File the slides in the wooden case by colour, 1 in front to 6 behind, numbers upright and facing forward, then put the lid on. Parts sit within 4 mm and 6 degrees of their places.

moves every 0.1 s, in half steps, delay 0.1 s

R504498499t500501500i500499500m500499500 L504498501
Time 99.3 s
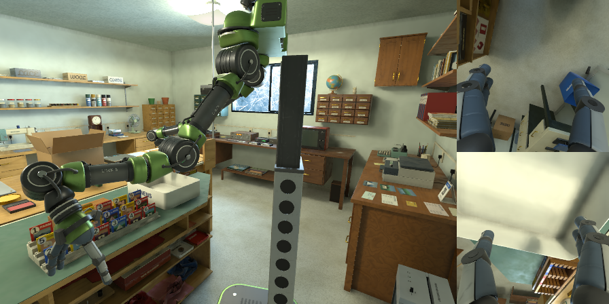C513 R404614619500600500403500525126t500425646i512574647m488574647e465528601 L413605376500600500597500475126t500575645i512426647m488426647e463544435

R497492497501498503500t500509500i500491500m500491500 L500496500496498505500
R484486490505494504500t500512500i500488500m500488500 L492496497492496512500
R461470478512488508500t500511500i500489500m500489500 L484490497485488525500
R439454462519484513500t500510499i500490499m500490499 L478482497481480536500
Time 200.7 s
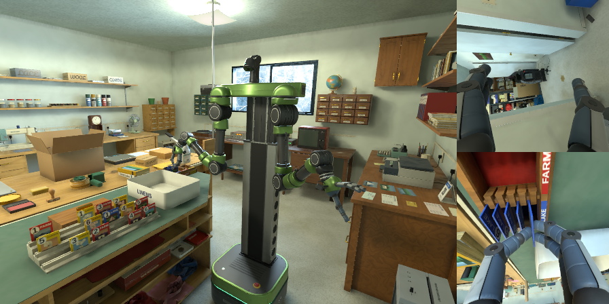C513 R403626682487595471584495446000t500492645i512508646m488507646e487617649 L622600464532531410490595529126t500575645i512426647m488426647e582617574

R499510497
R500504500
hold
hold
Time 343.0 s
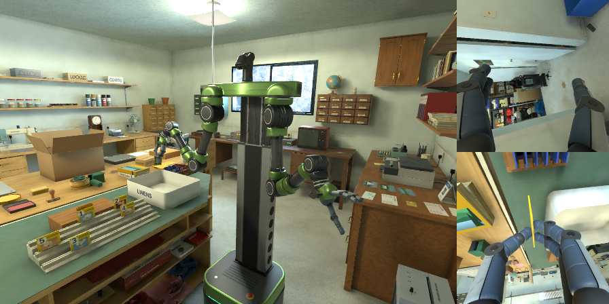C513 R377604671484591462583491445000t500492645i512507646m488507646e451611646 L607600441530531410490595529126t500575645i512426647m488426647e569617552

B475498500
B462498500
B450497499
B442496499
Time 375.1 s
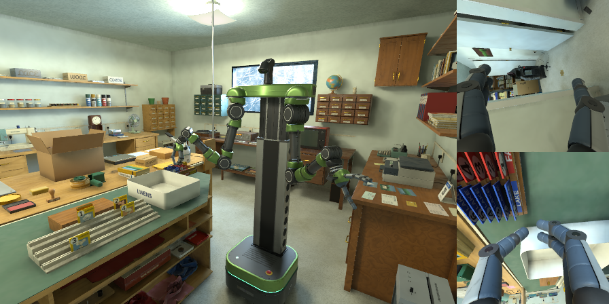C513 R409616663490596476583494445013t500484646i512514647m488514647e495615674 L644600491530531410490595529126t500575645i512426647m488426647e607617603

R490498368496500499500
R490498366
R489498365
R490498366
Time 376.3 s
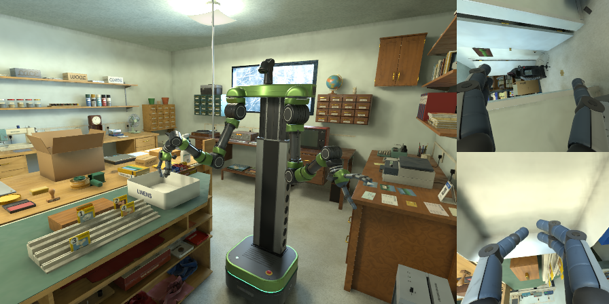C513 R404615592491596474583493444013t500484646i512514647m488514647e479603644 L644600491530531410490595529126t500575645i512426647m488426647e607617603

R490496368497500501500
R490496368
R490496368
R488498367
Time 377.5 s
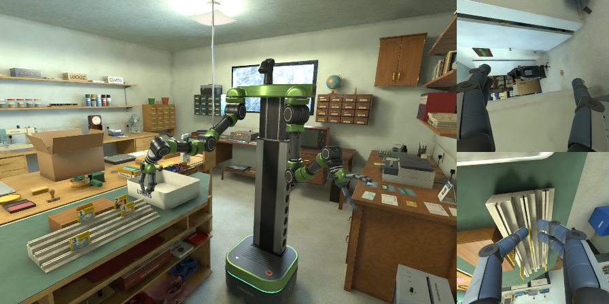C513 R400615532492596473582491444013t500484646i512514647m488514647e468567609 L645600491530531410490595529126t500575645i512426647m488426647e607617603

hold
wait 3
R499498504
R498498506
hold
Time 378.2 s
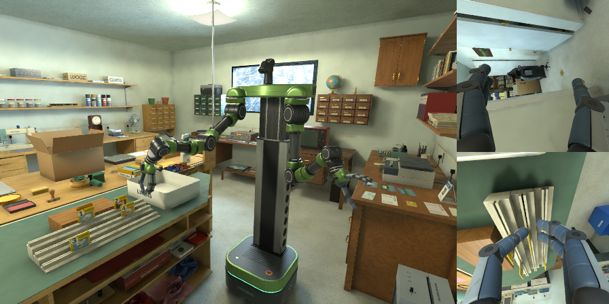C513 R399615532492596473582491444013t500484646i512514647m488514647e468567609 L645600491530531410490595529126t500575645i512426647m488426647e607617603

hold
hold
B501500500
B508499500
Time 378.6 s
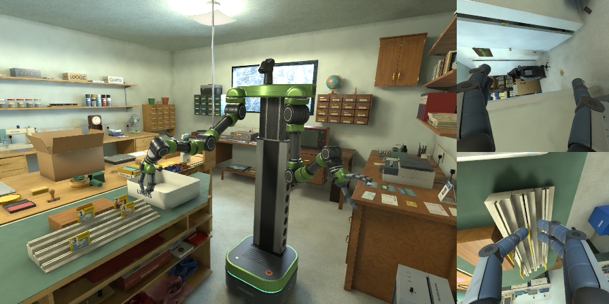C513 R399615533492596472582491444013t500484646i512514647m488514647e468567609 L644600491530531410490595529126t500575645i512426647m488426647e607617603

B520499499
B532498499
B541497499
B543496499
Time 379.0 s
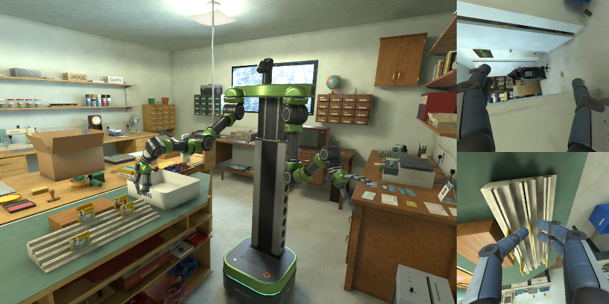C513 R392615524491596472582491444013t500484646i512514647m488514647e460566600 L637600483530531410490595529126t500575645i512426647m488426647e599617594

B539497499
B529498499
B515499499
hold
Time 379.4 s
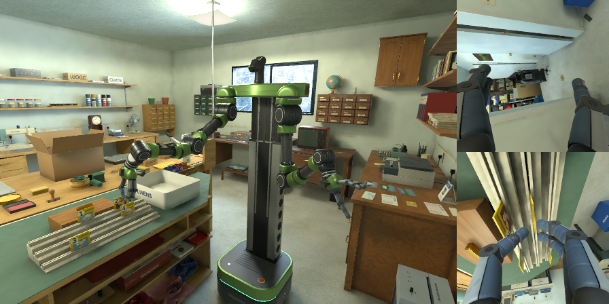C513 R381616514492596473582491444013t500484646i512514647m488514647e452567591 L627600472530531410491595530126t500575645i512426647m488426647e591617584

hold
hold
hold
hold
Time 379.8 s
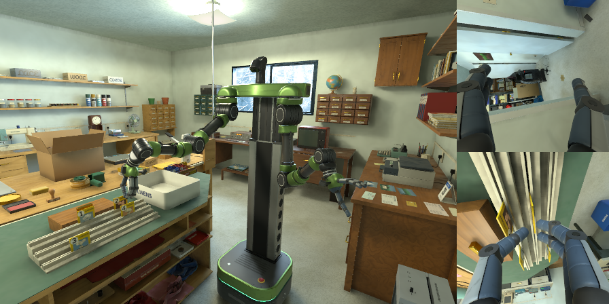C513 R383615516491596472582491444013t500484646i512514647m488514647e452567592 L628600473529531410490595529126t500575645i512426647m488426647e591617585

hold
hold
hold
hold
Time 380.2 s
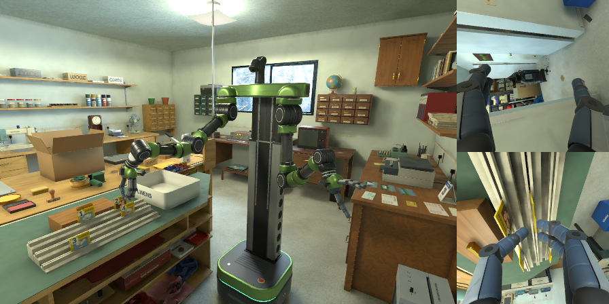C513 R382615515491596473582491444013t500484646i512514647m488514647e452567591 L628600473529531410490595529126t500575645i512426647m488426647e591617584

hold
hold
R503512499
R506524496
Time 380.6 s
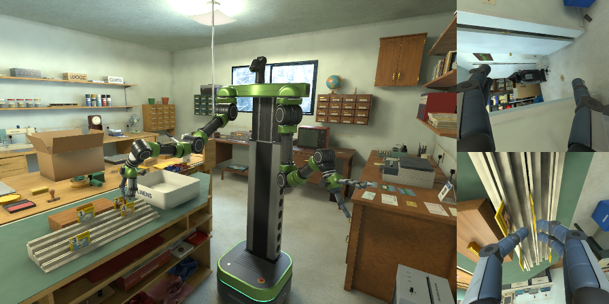C513 R383616515491596473582491444013t500484646i512514647m488514647e452567591 L628600473529531410490595529126t500575645i512426647m488426647e591617584

R508538496
R505540497t500504500i500496500m500496500
R502536501t500505500i500495500m500495500
R501524503t500505500i500495500m500495500
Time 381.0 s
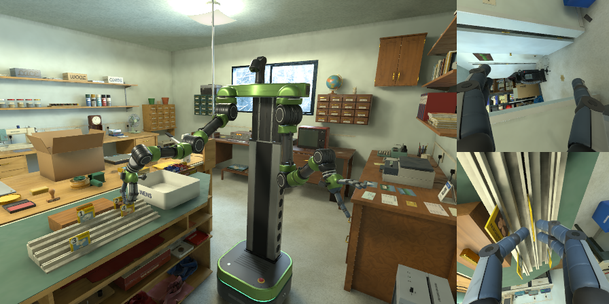C513 R383622514492596473582491444008t500487646i512512647m488512647e452566591 L628600473529531410490595529126t500575645i512426647m488426647e591617584

R501512503t500505500i500494500m500495500
Rt500505500i500495500m500495500
R501500503t500505500i500495500m500495500
Rt500502499i500498499m500498499
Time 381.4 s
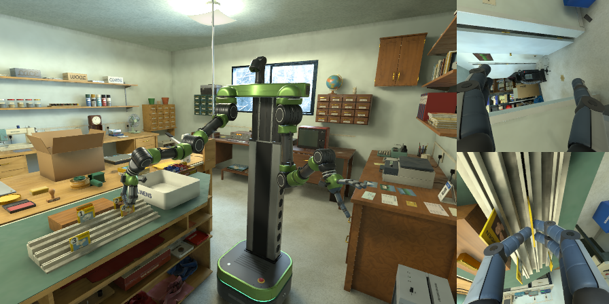C513 R383624514491596473582491444000t500491646i512508648m488508648e452566591 L628600473529531410490595529126t500575645i512426647m488426647e591617584

Rt500506496i500496497m500495497
Rt500509495i500493496m500493496
hold
Rt500509496i500493497m500493497
hold
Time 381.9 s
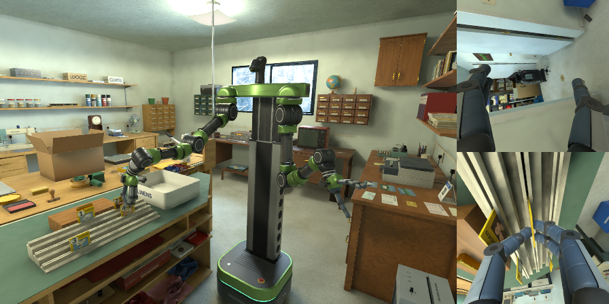C513 R383624514491596473582491444000t500492645i512507646m488507646e452566591 L628600473529531410490595529126t500575645i512426647m488426647e591617584

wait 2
R501496504
R501492504
R501486504
R501482503
R501478503
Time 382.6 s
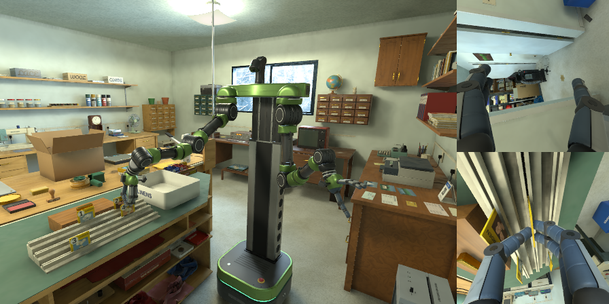C513 R383623514491596473582491444000t500492645i512507646m488507646e452566591 L628600473529531410490595529126t500575645i512426647m488426647e591617584

R501476503
R501472503
R501472504
R501478504
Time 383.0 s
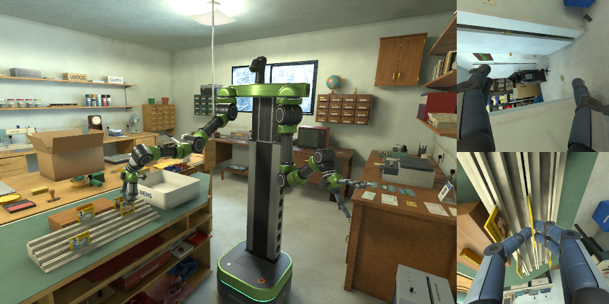C513 R383618514491596472582491444000t500492645i512507646m488507646e452566591 L628600473529531410490595529126t500575645i512426647m488426647e591617584

hold
hold
hold
R501498503
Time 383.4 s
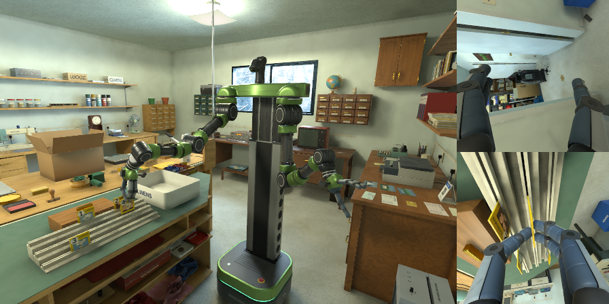C513 R383617514491596473582491444000t500492645i512507646m488507646e452566591 L628600473529531410490595529126t500575645i512426647m488426647e591617584

R501496503
R501486503
R501474503
R501460503
R501452509
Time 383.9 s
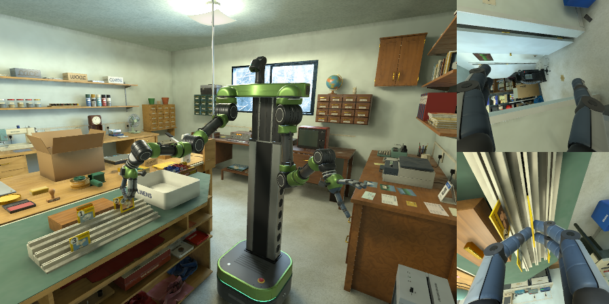C513 R383614514491596473582491444000t500492645i512507646m488507646e452566591 L628600473529531410490595529126t500575645i512426647m488426647e591617584

R504436531
R507430559
R512444595497500501500
R517470620
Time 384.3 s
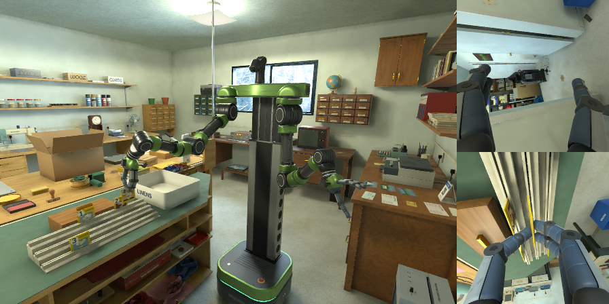C513 R384603522491596472582491444000t500492645i512507646m488507646e453573595 L628600473529531410490595529126t500575645i512426647m488426647e591617584

R517492637497500501500
R518500639
R518502639499498502500
R518502639
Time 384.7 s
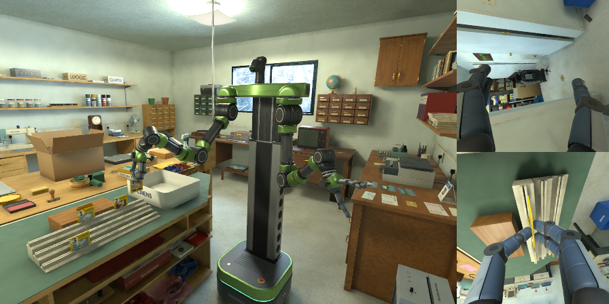C513 R387602545490595470582491444000t500492645i512507646m488507646e456590609 L628600473529531410490595529126t500575645i512426647m488426647e591617584

R518500639497500501500
R518500639
R518500639497500501500
R518502639
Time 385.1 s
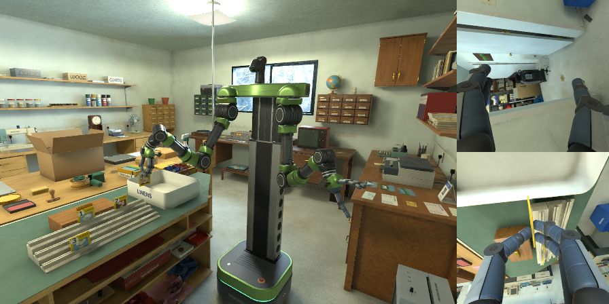C513 R390602569489594469582491444000t500492645i512507646m488507646e461600623 L628600473529531410490595529126t500575645i512426647m488426647e591617584

R518500639
R518500639498498499500
R518500639497498501500
R519500637
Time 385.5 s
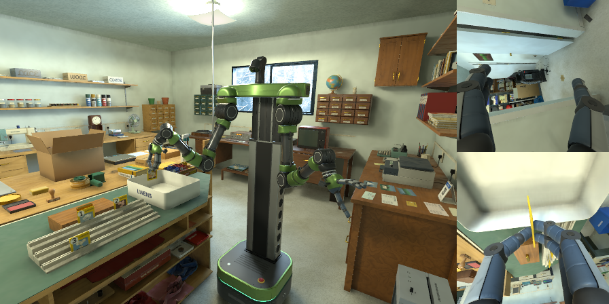C513 R393602593489594467583491445000t500492645i512507646m488507646e465608637 L628600473529531410490595529126t500575645i512426647m488426647e591617584

R519500637499500502500m500492496
R517500637499500502500
R517500637497500501500
R519500637
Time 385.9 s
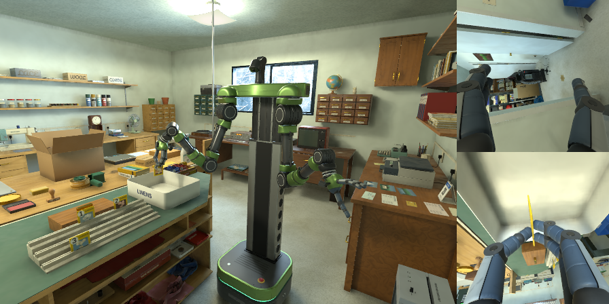C513 R396602619488593466583491445000t500492645i512507646m488507646e471612648 L628600473529531410490595529126t500575645i512426647m488426647e591617584

R519498637497500501500
R519498637
R519498637499500502500
R519500637499500502500
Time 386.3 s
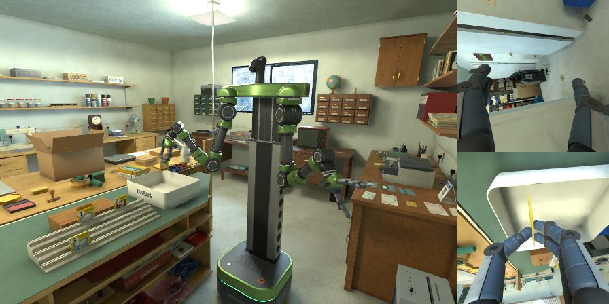C513 R398602640487593464583491446000t500492645i512507646m488507646e476614657 L628600473529531410490595529126t500575645i512426647m488426647e591617584

R519500637497500501500
R519500637497500501500
R519500637
R519500637499498502500
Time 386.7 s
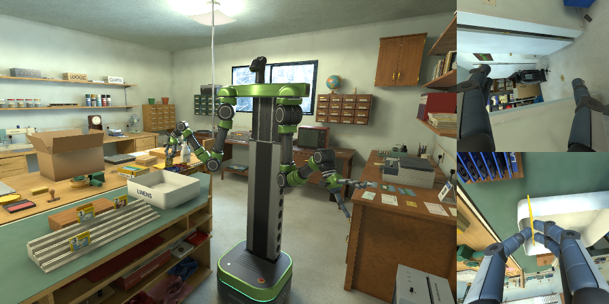C513 R401602664486592463584490446000t500492645i512507646m488507646e478615664 L628600473529531410490595529126t500575645i512426647m488426647e591617584

R517500637
R519498637499500502500
R518500635497500501500
R518504627497500501500
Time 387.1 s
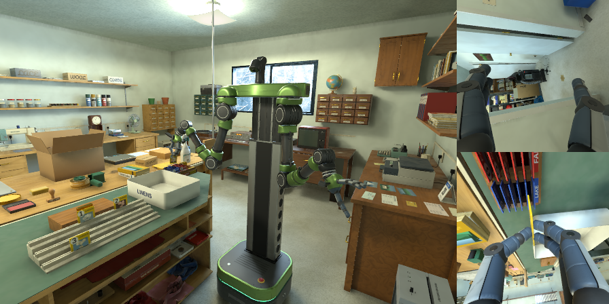C513 R404602690486591461584490447000t500492645i512507646m488507646e477614672 L628600473529531410491595529126t500575645i512426647m488426647e591617584

R515516594
R510526556
R505522523
R502512507
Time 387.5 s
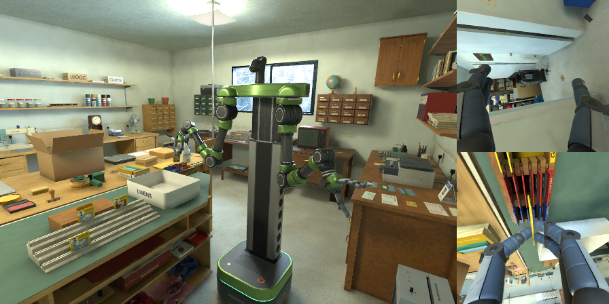C513 R405606700486591461584490447000t500492645i512507646m488507646e478613676 L628600473529531409490595529126t500575645i512426647m488426647e591617584

hold
hold
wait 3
R503498499
hold
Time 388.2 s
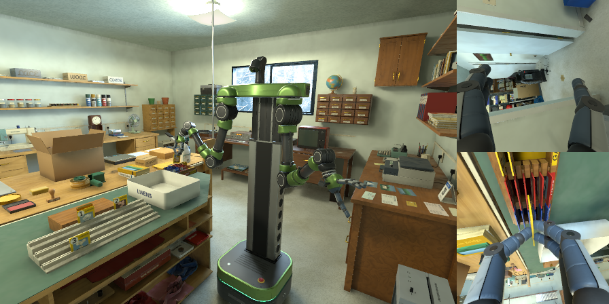C513 R405606700486591461584491447000t500492645i512507646m488507646e478613676 L627600473529531410491595529126t500575645i512426647m488426647e591617584

R503500499
hold
hold
R502498501
hold
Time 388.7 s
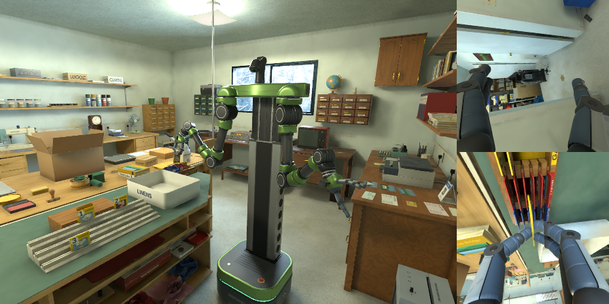C513 R405606700486591461584491447000t500492645i512507646m488507646e478613675 L628600473529531410490595529126t500575645i512426647m488426647e591617584

B496500500
B483499500
B467498500
B455498500
B453498500
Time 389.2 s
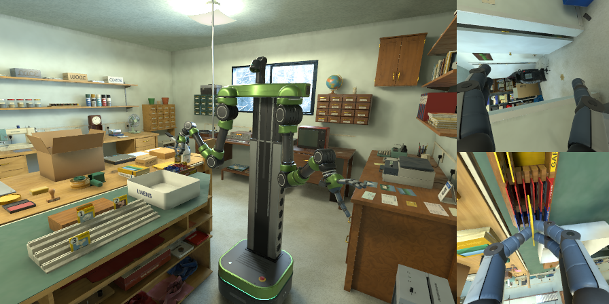C513 R411606709486591462584491447000t500492645i512507646m488507646e485613685 L633600482530531410491595530126t500575645i512426647m488426647e597617594

B460499500
B476499500
hold
hold
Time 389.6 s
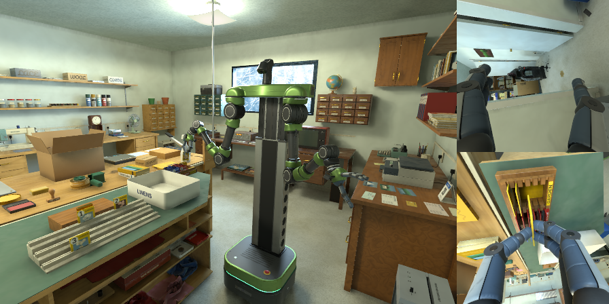C513 R420606721485591460584491447000t500492645i512507646m488507646e491613695 L642599494529530409490595529126t500575645i512426647m488426647e604617603

hold
hold
hold
hold
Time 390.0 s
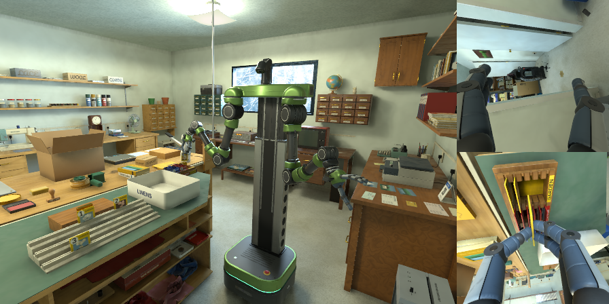C513 R417607717486591462584491447000t500492645i512507646m488507646e491613694 L639600490529531410491595530126t500575645i512426647m488426647e604617602

hold
hold
hold
hold
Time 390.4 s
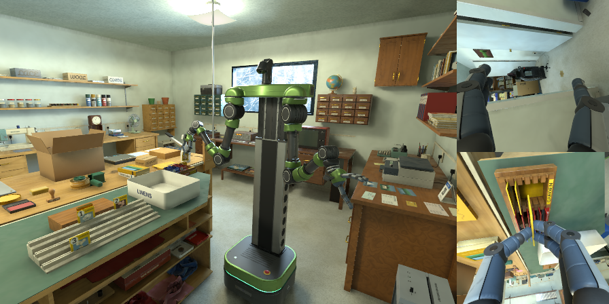C513 R418606719486591461584491447000t500492645i512507646m488507646e491613694 L640600492529531410490595529126t500575645i512426647m488426647e604617603

hold
hold
R502512507501500503500
R501528511
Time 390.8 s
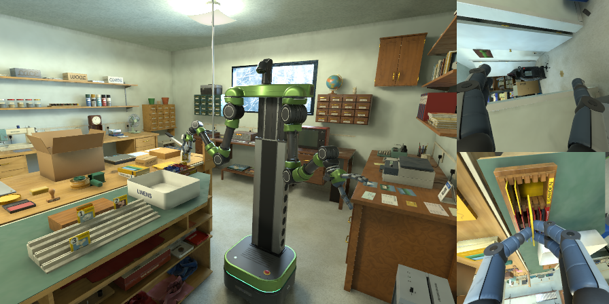C513 R418606719486591461584491447000t500492645i512507646m488507646e491613694 L640600492529531410490595529126t500575645i512426647m488426647e604617603

R501542511501498503500
R502546507
R503536503
R502522501
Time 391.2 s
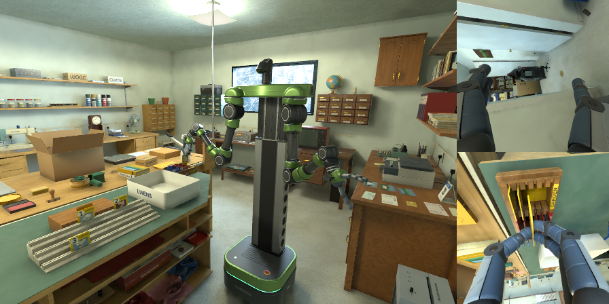C513 R418613720485591462585492447000t500492645i512507646m488507646e495615691 L640600491529531410490595529126t500575645i512426647m488426647e604617603

R502510501t500508497i500492497
hold
hold
hold
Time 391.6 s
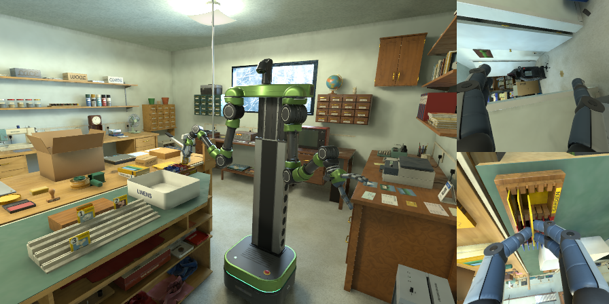C513 R418616720485591462585492447000t500492645i512507646m488507646e496615690 L640600491529531410490595529126t500575645i512426647m488426647e604617603

R502506501502502501500
R502514501
R502520501
R501520503
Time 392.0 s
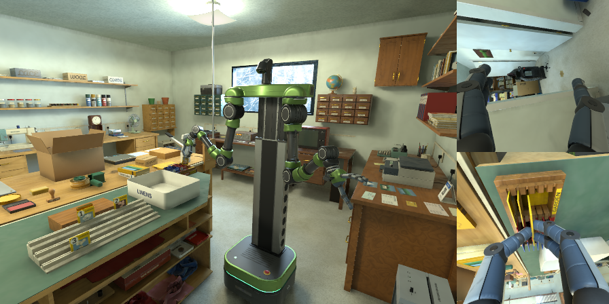C513 R418617720484591463584493447000t500492645i512507646m488507646e498615689 L640600491529531410490595529126t500575645i512426647m488426647e604617603

R504516506
R506512508
R504510506503500499500
R501512503505500497500
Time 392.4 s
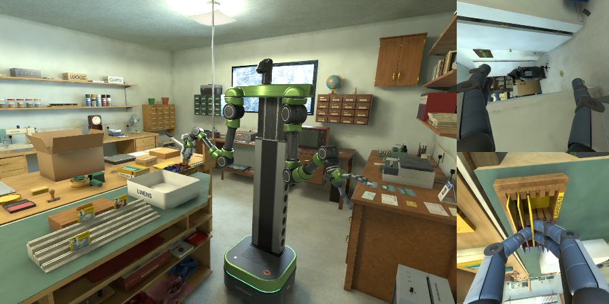C513 R419620721484592463584493447000t500492645i512507646m488507646e499616689 L640600491529531410490595529126t500575645i512426647m488426647e604617603

R499518496508500494500
R498522493511500493500
R498524489515500494500
R496522488516500495500
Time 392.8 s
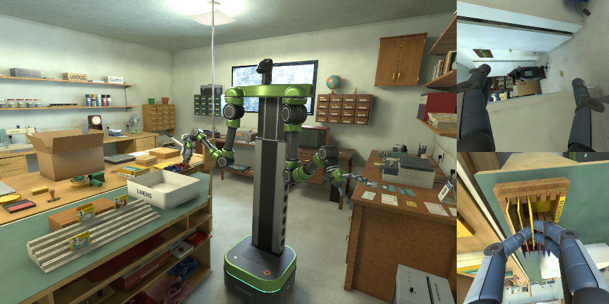C513 R418623720487594467584493446000t500492645i512507647m488507646e500616687 L640600491529531410490595529126t500575645i512426647m488426647e604617603

R497520490514500496500
R496516494510500497500
R499512497505500497500
hold
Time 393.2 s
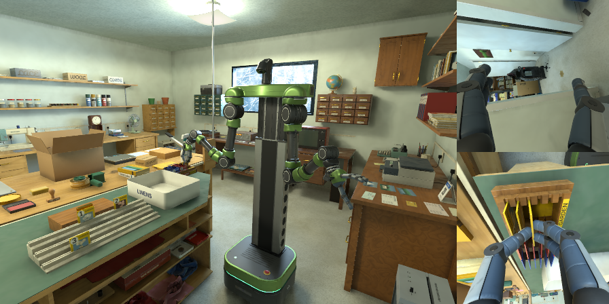C513 R417627719490596475584495446000t500492645i512507647m488507646e501616685 L640600491529531410490595529126t500575645i512426647m488426647e604617603

hold
hold
R502498501t500506497i500494497m500495498
R502496501t500502499i500498499m500498499
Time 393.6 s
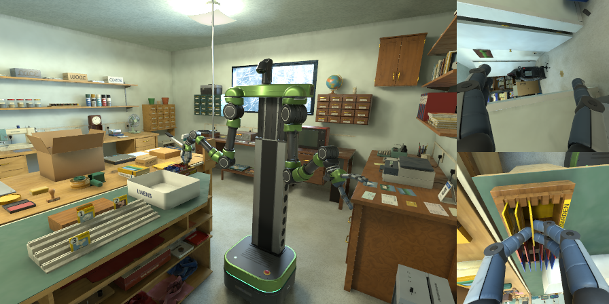C513 R417627718490596475584495446000t500492645i512507647m488507646e502616685 L640600491529531410490595529126t500575645i512426647m488426647e604617603

R502494501t500499500i500501500m500501500
R499492502
R499478502t500498500i500502500m500502500
R501462496t500497500i500503500m500503500
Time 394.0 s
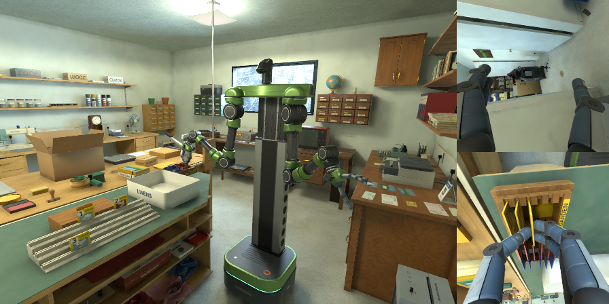C513 R417627718490596475584495446002t500490645i512509647m488509646e501616685 L640600491529531410490595529126t500575645i512426647m488426647e604617603

R500444470t500495500i500506500m500505500
R497436440i500505500
R492452404
R490472380m500502500
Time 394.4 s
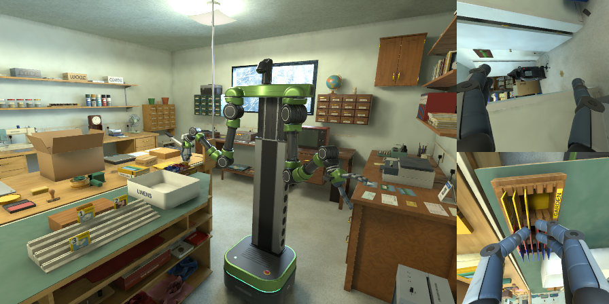C513 R417617712490596476584495446011t500486645i512514647m488513646e498616685 L640600492529531410490595529126t500575645i512426647m488426647e604617603

R490492368498502499500t500499500
R491498364
R490498366
R490498366498500499500
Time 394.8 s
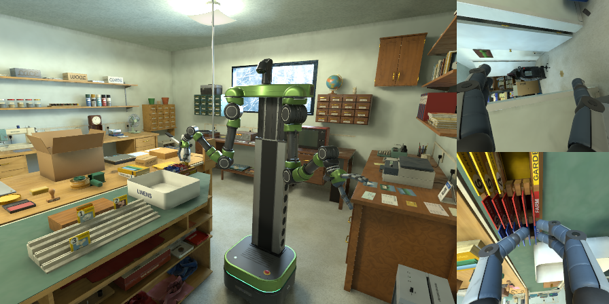C513 R415615689490596476583495445013t500485645i512514647m488514646e500616680 L640600491529531410490595529126t500575645i512426647m488426647e604617603

R490498366
R490498366
R489498365
R489498365498500499500
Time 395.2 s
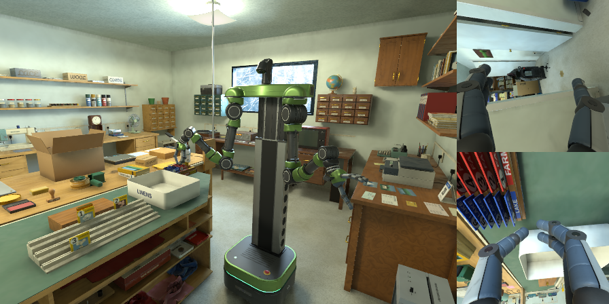C513 R413615666490597476583495445013t500484645i512514647m488514646e498616676 L640600491529531410490595529126t500575645i512426647m488426647e604617603

R489498365
R490498366496502499500
R490498366
R490498366
